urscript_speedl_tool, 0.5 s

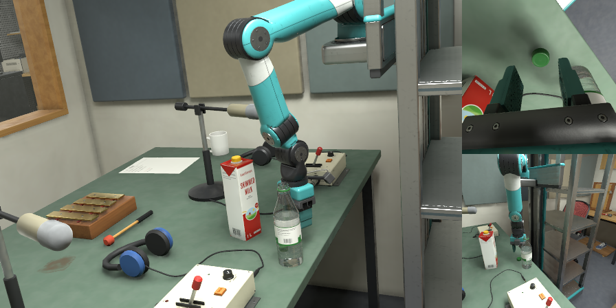R 107 578 1266, 0 100 0, 51 0 -86, 48. Camera 653, -4 28 96, 99 13 0

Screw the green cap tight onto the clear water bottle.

speedl(in_tool([-0.010, 0.000, 0.032, 0.00, 0.00, -0.07]), a=5)
rq_move(125)
